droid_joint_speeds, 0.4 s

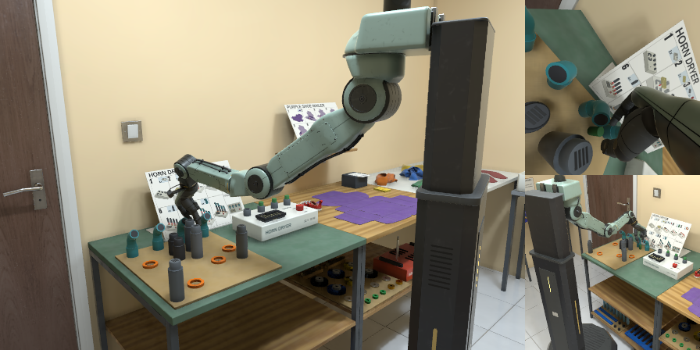R joints 3 48 51 -24 -76 10, 806 -118 91, -27 -27 -92, 93 -33 -17, 18, tips 19 30 149, 20 82 150, 8 52 89, -13 49 80. Torso joints 609. Base. Camera -232 968 584, 54 -82 -21, -84 -55 -2

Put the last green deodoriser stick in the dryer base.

[0.00, 0.01, -0.10, -0.01, 0.06, 0.04, 0.84, 0.000, 0.000, 0.000, 0.000, 0.000, 0.000, 0.000, 0.000, 0.000, 0.000, 0.000, 0.000, 0.000, 0.000, 0.000, 0.000]
